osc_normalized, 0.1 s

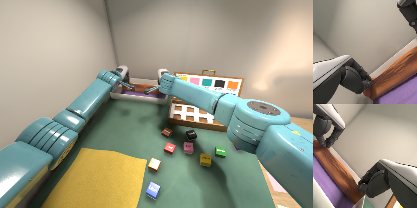R 787 -25 75, 50 2 -87, 87 4 50, 0, tips 15 35 123, 21 45 124, 4 42 123. L 825 156 74, 52 -3 -85, -85 5 -52, 0, tips 16 -34 124, 21 -47 125, 6 -43 123. Base. Head 0 40. Camera 173 0 461, 77 0 -64, 0 -100 0

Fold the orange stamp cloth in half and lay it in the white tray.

[-0.036, 0.008, -0.025, -0.007, 0.051, -0.007, 1.00, 0.000, 0.000, 0.000, 0.000, 0.000, 0.000, 0.000, 0.000, 0.000, -0.042, 0.006, -0.023, 0.008, 0.059, 0.000, 1.00, 0.000, 0.000, 0.000, 0.000, 0.000, 0.000, 0.000, 0.000, 0.000, 0.000, 0.000, 0.000, 0.000, 0.000]
